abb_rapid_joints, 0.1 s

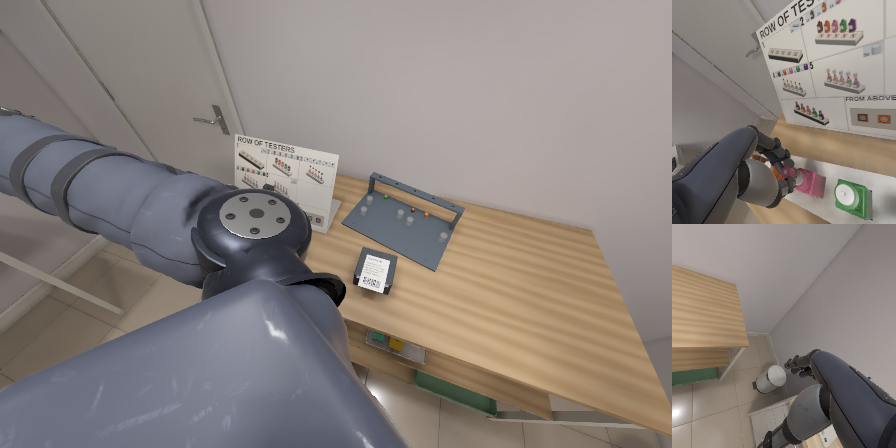R joints -53 82 101 121 95 -99 23, 351 -438 525, 0 0 -100, 100 0 0, 96, tips 15 -12 123, 21 106 124, 4 106 125, -13 107 122, -28 104 102. L joints 73 137 -128 120 -160 50 -61, 39 640 147, -3 3 -100, 7 -100 -3, 8, tips 15 -36 124, 24 -59 125, 6 -59 125, -11 -43 56, -22 -42 51. Torso joints 859. Base. Head 63 51. Camera 85 67 726, 29 56 -77, 89 -46 0
T_ROB_R: MoveAbsJ [-53.4,81.9,100.8,120.8,95.5,-98.9,23.2], vmax, fine, tool0;
T_ROB_R: g_MoveTo 96.0;
T_ROB_R: Set_thumb [14.9,-12.0,123.1];
T_ROB_R: Set_index [21.1,105.7,124.2];
T_ROB_R: Set_middle [3.9,106.3,125.3];
T_ROB_R: Set_ring [-12.6,106.7,121.6];
T_ROB_R: Set_little [-28.2,104.4,102.2];
T_ROB_L: MoveAbsJ [73.1,136.7,-127.5,119.8,-159.7,50.1,-61.4], vmax, fine, tool0;
T_ROB_L: g_MoveTo 8.0;
T_ROB_L: Set_thumb [15.1,-36.1,123.9];
T_ROB_L: Set_index [23.8,-59.2,124.9];
T_ROB_L: Set_middle [6.1,-59.1,124.9];
T_ROB_L: Set_ring [-10.6,-42.8,55.7];
T_ROB_L: Set_little [-22.0,-41.9,51.2];
Set_torso [859.4];
Set_base [0.0,0.0,0.0];
Set_head [62.7,50.7];

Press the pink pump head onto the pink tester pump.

T_ROB_L: MoveAbsJ [74.3,137.2,-128.7,120.2,-162.1,51.0,-60.4], vmax, fine, tool0;
T_ROB_L: g_MoveTo 0.0;
T_ROB_L: Set_thumb [15.6,-53.4,117.7];
T_ROB_L: Set_index [22.1,-50.5,121.8];
T_ROB_L: Set_middle [5.4,-50.9,121.4];
T_ROB_L: Set_ring [-10.8,-43.0,55.3];
T_ROB_L: Set_little [-21.4,-41.1,51.5];
Set_base [0.1,0.2,0.0];
Set_head [62.5,50.7];
